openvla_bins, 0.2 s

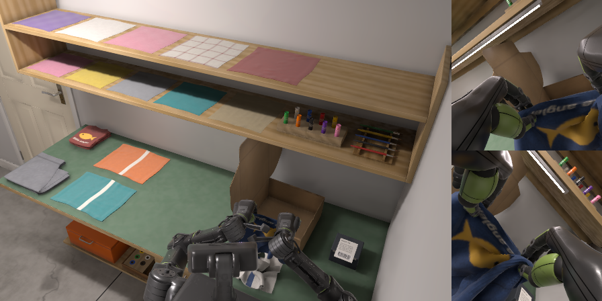R 224 291 1434, 25 43 87, 14 -90 41, 1, tips 16 41 124, 21 58 126, 4 58 126, -12 51 122, -28 53 109. L 106 251 1480, 27 42 87, -13 91 -40, 4, tips 18 -40 123, 21 -59 125, 4 -59 125, -13 -54 121, -28 -55 109. Base. Camera 1384, 0 -82 -58

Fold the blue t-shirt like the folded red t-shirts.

128 128 128 128 128 128 0 128 128 128 128 128 128 128 128 128 128 128 128 128 128 128 128 128 128 128 128 128 0 128 128 128 128 128 128 128 128 128 128 128 128 128 128 128 128 128 128
